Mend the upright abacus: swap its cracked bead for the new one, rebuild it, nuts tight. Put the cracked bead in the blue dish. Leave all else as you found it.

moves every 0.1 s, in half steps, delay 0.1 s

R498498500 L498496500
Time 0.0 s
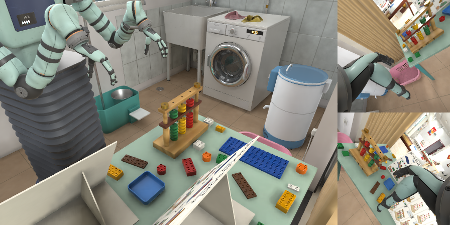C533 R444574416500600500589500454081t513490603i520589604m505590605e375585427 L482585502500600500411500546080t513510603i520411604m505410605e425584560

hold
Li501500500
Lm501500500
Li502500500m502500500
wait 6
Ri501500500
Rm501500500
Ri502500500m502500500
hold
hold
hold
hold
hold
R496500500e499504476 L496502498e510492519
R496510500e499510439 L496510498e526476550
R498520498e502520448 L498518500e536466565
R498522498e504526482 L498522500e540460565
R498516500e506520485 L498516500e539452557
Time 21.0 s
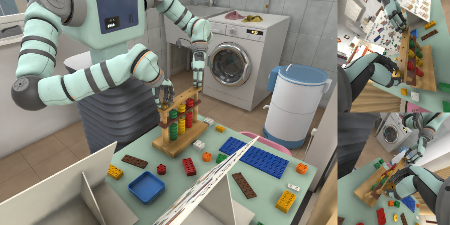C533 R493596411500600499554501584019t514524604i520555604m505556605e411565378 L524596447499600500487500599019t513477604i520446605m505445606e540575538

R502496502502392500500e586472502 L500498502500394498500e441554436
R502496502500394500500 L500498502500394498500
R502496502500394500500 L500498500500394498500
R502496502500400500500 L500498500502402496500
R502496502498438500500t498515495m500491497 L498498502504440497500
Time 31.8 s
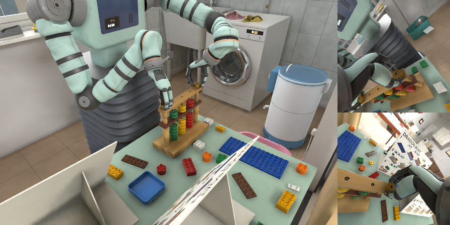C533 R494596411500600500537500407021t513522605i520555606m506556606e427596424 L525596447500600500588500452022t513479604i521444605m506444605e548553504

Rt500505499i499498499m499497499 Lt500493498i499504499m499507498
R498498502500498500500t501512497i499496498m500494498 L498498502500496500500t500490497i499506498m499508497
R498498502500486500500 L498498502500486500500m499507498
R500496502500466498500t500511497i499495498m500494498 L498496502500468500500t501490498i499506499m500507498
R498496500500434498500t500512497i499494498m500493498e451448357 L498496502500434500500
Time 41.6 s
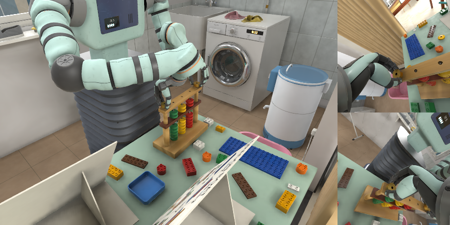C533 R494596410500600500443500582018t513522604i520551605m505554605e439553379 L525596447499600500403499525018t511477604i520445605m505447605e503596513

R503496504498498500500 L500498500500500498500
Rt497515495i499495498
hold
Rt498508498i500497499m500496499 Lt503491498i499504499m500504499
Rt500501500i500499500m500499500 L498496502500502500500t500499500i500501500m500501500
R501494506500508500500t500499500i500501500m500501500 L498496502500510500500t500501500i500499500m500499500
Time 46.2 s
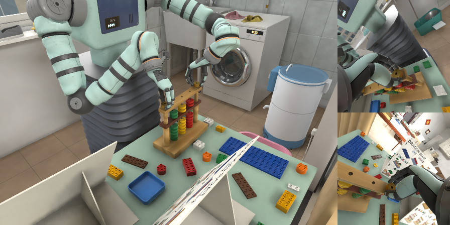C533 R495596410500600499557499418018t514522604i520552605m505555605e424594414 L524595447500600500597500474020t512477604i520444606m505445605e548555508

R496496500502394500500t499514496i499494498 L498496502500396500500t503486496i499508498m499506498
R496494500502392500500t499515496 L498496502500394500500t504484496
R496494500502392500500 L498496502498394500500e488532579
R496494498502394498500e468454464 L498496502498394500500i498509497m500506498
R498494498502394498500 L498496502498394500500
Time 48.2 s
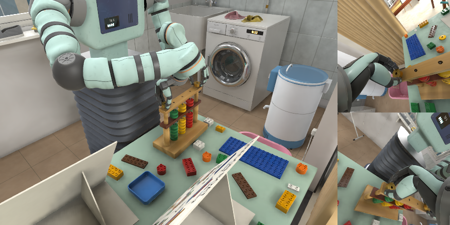C533 R494595410500600500442500582018t515522604i520551605m505553605e440552379 L525595447500600500403500525018t511476604i520445605m505446605e503595513

R501494506500516500500t500499500i500501500m500501500 L498496500502518500500t500501500i500499500m500499500
R502492504500534500500t500499500 L498494500500536500500t500501500i500499500
R502492504500562500500t500499500i500502500m500502500e457528493 L500492500500564500500t500501500i500498500m500498500e626456558
R502494504498588500500t500498500i500502500m500502500e434540492 L498494502500590500500t500502500i500498500m500498500e652426577
R500496502500598498500t500496500i500505500m500505500 L498496504502600500500t500504500i500496500m500495500
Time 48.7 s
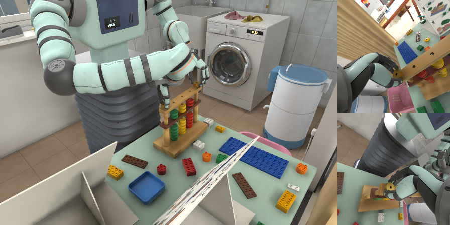C533 R495595410499600500476500597023t515519605i521554605m505556605e434555378 L525595447501600500419500558023t511479604i520442605m504444605e519591520

R498496500500600498500t499493500i500511500m500508500 L498494504502602502500t500507500i500494500m500492500
R498498500500600498500t498495500i499509500 L498494502500604502500t501506500
R498498502500600498500t498498500e429526503 L498496502500604502500t501503500m501496500e539454545
R498498502500600498500i499501500 L500496502500602502500
R498498500500600498500e451520508 L500496502500600502500e524466501
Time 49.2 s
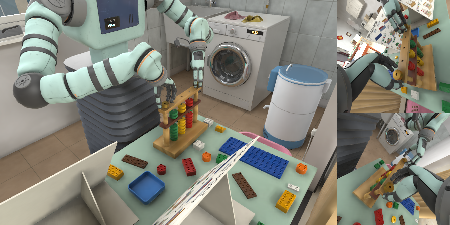C533 R495594410499600499574501568038t513514605i520564605m505564605e410564377 L524595447501600501512499599037t512486604i520436605m505436605e543571538

R498498500500598498500t500501500 L500498502500600502500
R500498502500600498500e488528519 L498496500500602504500e519476460
R500498502500600500500 L498496500500602502500
R500498502500600500500e530542532 L498498502500602502500
R500498502498600500500 L498498502502602502500
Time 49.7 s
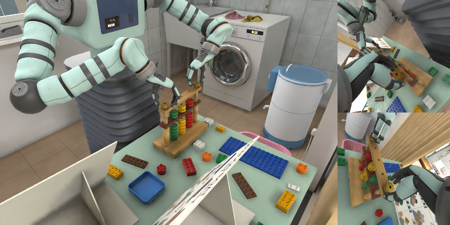C533 R495595410499600501599501488037t513515605i520564605m505564605e407569380 L524595447501600500583499555037t512486604i520436605m505436605e547565531

R498498502498600500500 L496496502502602500500
R498498502496600500500e569568583 L496496500500600500500e500466415
R502498502496594500500e569596641 L496496500500596500500
R505498505496570500500e557602698 L498498502500576500500
R497500506496548502500 L498500502500550498500
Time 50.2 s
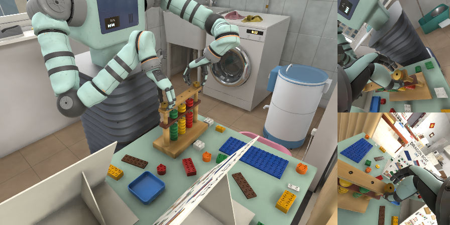C533 R496595410502600502547501412037t513515605i520564605m505564605e425593415 L524595447500600500593500462037t512486604i520436605m505436605e548555508

R491502505496526503500e518520581 L498500504500526498500
Re507504523
L498498498
hold
R500498502
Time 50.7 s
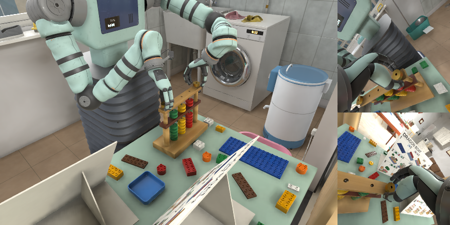C533 R495595410500600500537500407037t513515605i520564605m505564605e427596425 L524595447500600500588500452037t512486604i520436605m505436605e548553505

hold
L498496504
hold
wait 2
R498496502t500505500i500495500m500495500 L498498502t501494500i500505500m500505500
hold
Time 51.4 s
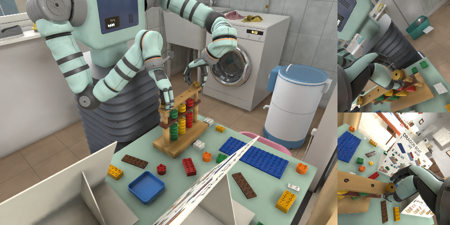C533 R495595410500600500537500407036t513515605i520564605m505564605e427596425 L524595447500600500588500452037t512486604i520436605m505436605e548553505

Rt500505500i500495500m500495500 Lt500494500i500505500
Rt500505500i500495500m500495500 Lt500495500i500505500m500505500
Rt500505500i500495500m500495500 L498496502t500501500i500505500
Rt500505500i500495500m500495500 Li500505500m500504500
Rt499500500i500494500m501500500 Li500505500m500505500
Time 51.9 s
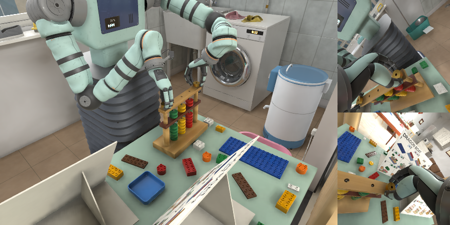C533 R495595410500600500537500407022t513521605i520556605m505556606e427596426 L524595447500600500588500452024t513481605i520445605m505444605e548553505

Ri500494500 Li500505500
Rt500507498i500497499m500496498 Lt500499500i500501500m500501500
Rt501513497i499496498m499493498 L500498502500498500500t500492499i499503499m500502499
R498498502500488500500t501516495i499495497m499491497 L500498502500486500500t501486497i498506498m500505498
R498496502500468500500t501513497i499495498m500493498e478486431 L500498500500470500500t502483496i498508497m499507497
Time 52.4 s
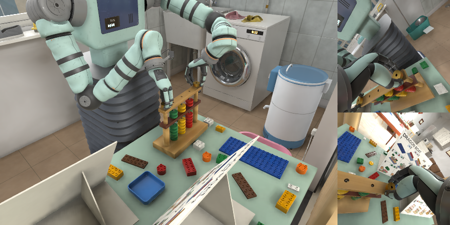C533 R495595410500600500537500407020t513522605i520553606m505556605e427596426 L524595448500600500588500453022t513481605i520447606m505446605e548553506

R500496502500438500500t501512497 L498498500500438500500
R498496500502408500500t501513496m500492497 L498496500500408500500t502484495i499509497m499509496
R496496500502396500500t501515496i499494499 L500496502500396500500t502484496m500509497e496542580
R496496500502394500500t500516495i499494498m500491497e433426403 L500496502500394500500
R498494500502392500500m500492497 L500496504498394500500
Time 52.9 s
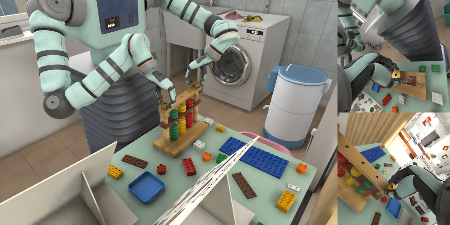C533 R495595411500600499586500449018t515523604i520553605m505555605e414582393 L524595447501600501599499517018t512478604i520448605m505446605e549561520

R498494500502392500500t498516495i499493498 L502496504498394500500
R498496500502394498500e486458468 L502496504498394500500e482526562
R498496500502396498500 L502496504498394500500
R500494500500396498500e532472482 L500498504498396500500e479528528
R500496500500394500500 L500498504498396500500
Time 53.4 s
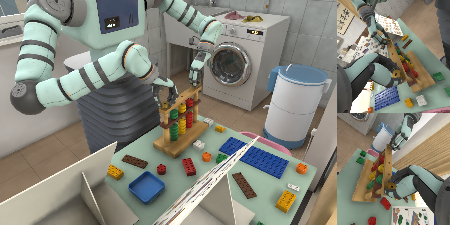C533 R494595411499600499588501547017t515524604i520553605m505555605e407569380 L524595447500600501537499593018t512477604i521447605m505445606e545568538

R500496502502392500500 L500498504498394500500e472538480
R500496502502394500500 L500498504500394498500
R500496504500394500500 L500498504500394498500e449552435
R500496504500394500500 L500498502500394498500
R500496504500400500500 L498498502500400498500
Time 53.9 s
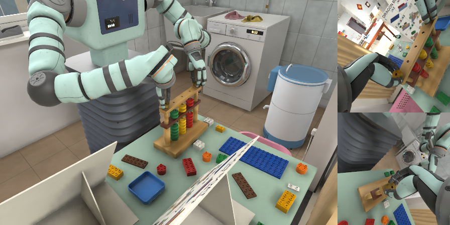C533 R494595410500600500507500600017t514524604i520552605m505555605e425561378 L524595447499600500441499581018t513478604i521447605m505446606e536579531

R499496506498408502500e574468517 L498496500498410496500e321588412
R499496506498434502500t497516495i499494498 L498498502500436496500
R499496506500470500500 L493498505502470498500e418520466
L496498503
R502498504
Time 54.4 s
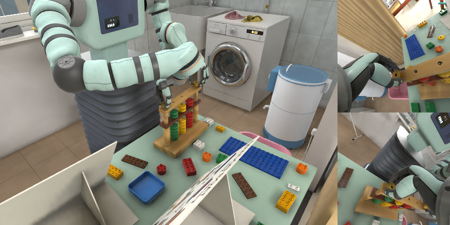C533 R494595410500600500442500582017t515523604i520552605m505554605e440554380 L524595447500600500403500525018t512479605i521449605m505446605e502596513

Rt497515495 Lm500509496
Rt498507498i499497499m500496499 Lt501493498i499504499m500504498
R500496504500502500500t500499500i500501500m500501500 L496498503502502500500t500501500i499500500m499500500
R500494504500512500500 L496496503502512500500i500499500m500499500
R500494504500526500500t500499500i500502500m500502500 L498494502500528500500t500502500i500499500m500499500
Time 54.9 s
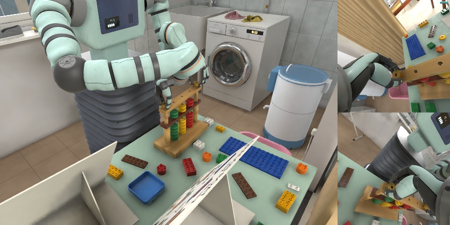C533 R494595410500600500443500582019t515522605i520553605m505555606e440554380 L524595447500600500403500525020t512479604i521447606m505445606e501596513

R502494504500550500500t500498500i500502500m500502500 L498494502500552500500t500502500i500499500m500498500
R502494504500578500500t500497500i500503500m500503500 L498494502500580500500t500504500i500498500m500497500
R498496502500596500500t499493500i500509500m500507500 L500494504500596502500t500507500i500489499m500491499
R498496502500600500500t499493499e422538497 L499494506502602502500t501505500i499490499m500493499
R498496502500600500500t499496500 L498494504500602502500t501502500i499493500
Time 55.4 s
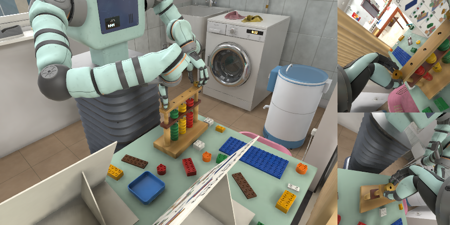C533 R495594411499600500497500600029t514517605i520558605m505560606e427559377 L524595447501600501433500574029t512483605i521443606m505440606e530584528

R498498500500600498500t499500500 L498494502500602502500
R498498500500600498500e435526506 L500496500500602502500e533460528
R500498500500600498500 L500496500500602504500
R500498500500600498500e460524513 L500496500500600504500e522472487
R500498502500600498500 L502496500500600502500
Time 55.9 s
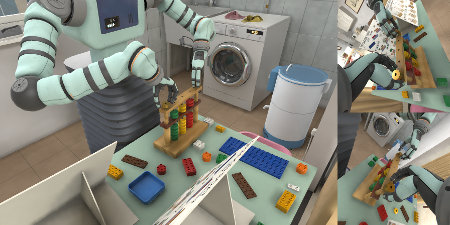C533 R495594410499600500581501559037t513514605i520564605m505564606e409566378 L524595448501600501524498597037t513486605i520435606m505436605e544570538

R500498502498602500500e501532524 L498498500500602502500
R500498502498600500500 L498498500500600502500
R500498502498600498500 L498496502500602502500e511474427
R500498502498602500500 L498496500500602502500
R500498502498602500500e569566579 L498498500502602500500
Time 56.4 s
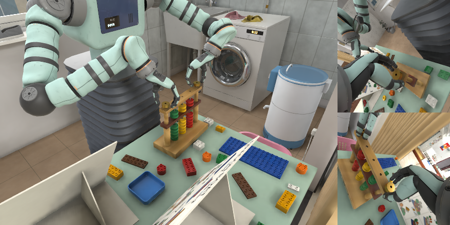C533 R495595410500600501591501458037t513514605i520564605m505564606e414578388 L524595448500600500596500527037t513486605i520435606m505436605e549561521

R500496502498600500500 L498498500502602500500
R502496504496582500500e561592677 L498498500500584500500
R500500504494556501500e544566669 L498500502500558500500
R495502505496532502500 L498500504500532500500
R498500504496512502500 L498498500500512498500
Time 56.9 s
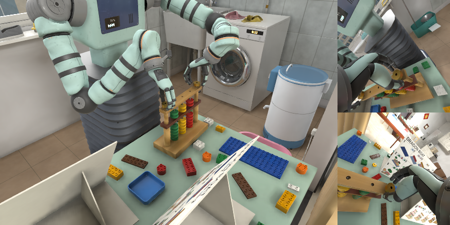C533 R495595410501600501539501408037t513515605i520564605m505564606e427596424 L524595448499600500589501455037t513486605i520435606m505436605e548554506

hold
hold
R498496502500500500500
hold
R498496502
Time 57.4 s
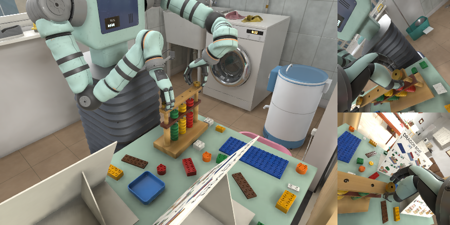C533 R495595410500600500537500407037t513515605i520564605m505564606e428596425 L524595447500600500588500452037t513486605i520435606m505436605e548553505

R498498500 L498496500
R498498498
L500498498
hold
hold
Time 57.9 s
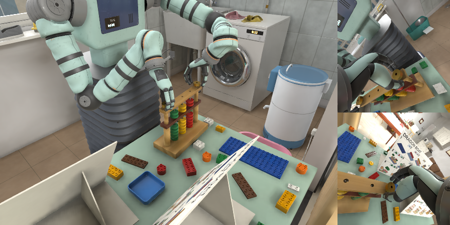C533 R495595410500600500537500407037t513515605i520564605m505564606e427596424 L524595447500600500588500452037t513486605i520435606m505436605e548553505

Rt500502500m500499500 Lt500498500i500501500
Rt500506500i500495500m500494500 Lt500494500i500506500m501504500
Lt500494500
Rt500505500i500495500m500494500 Lt500495500i500506500m500504500
Rt500505500i500495500m500494500 Lt500496500i500506500m500504500
Rt500505500i500495500m500494500 Lt500496500i500506500m500504500
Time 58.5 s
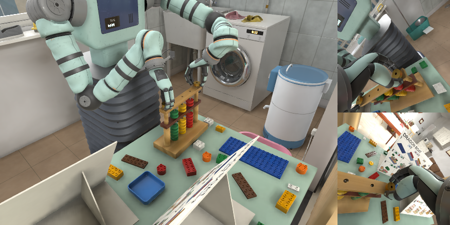C533 R495595410500600500537500407024t513521605i520558605m505557606e427596424 L525595447500600500588500452025t513479605i520443606m505440605e548553505

Rt499500500i500495500m500496500 Lt500496500i500506500m500504501
Ri500495500m500499499 Lt500501500i500501500m500504501
Rt500505498i499499499m500496498 Li500500499m500505500
Rt501513497i499497499m500493497 Lt500498499i500504499m500501499
Rt501517495i499495498m499491497 Lt500491498i499508498m500504498
Rt501513497i499495499m499492498 Lt501485496i499510498m499506497
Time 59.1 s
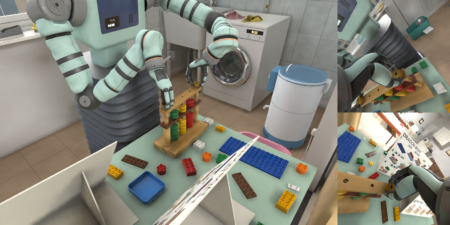C533 R495595410500600500537500407019t513523604i520554605m505555606e427596424 L524595447500600500588500452020t513478604i521446606m506445605e548553505

Lt501487497
R498496500500492500500m500492497 L498496500500492500500
R496496502500478500500 L498496500500478500500m500506498
R498496502500454500500 L498496502500454500500
R498496500500428500500t500513497i499494498 L498496502500428500500t501487497e501536555
R496496500502412500500t499514496m500491497 L498498500498412500500t502486496i498508497
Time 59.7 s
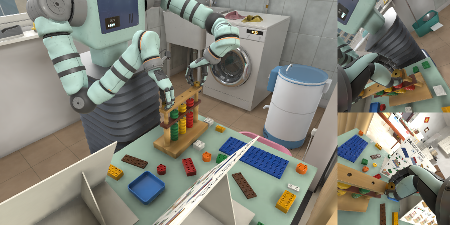C533 R495595410500600499553499415019t514523604i520554605m505555606e423593413 L525595447500600500595500470019t512477604i521447606m505445605e549555509

R496496500502406500500t499516495i499494498m500491496 L498496500498408500500t502484495i498509497m500507497
R496496500502406500500t498516495i499493498e440440428 L498496502500408500500t502483495i498510497
R496496500502406500500 L498498502500408500500e488532569
R496496500502406498500 L498496502498410500500t503483495
R496496500502406498500e482464470 L498496502498408500500
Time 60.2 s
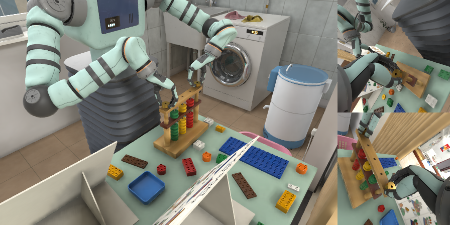C533 R495595410499600499600501496018t515524604i520554605m505555606e407572383 L525595447501600501579499562018t512477604i521447606m506445605e547566532

R496496500502422498500 L498498502498424500500
R498496500502444498500 L498496502498446500500e487516523
R498496498500458500500 L498496502500458500500
R498494500500462500500 L496496502500462500500
R498496500500462500500t497515495m500490496 L496496502500464500500
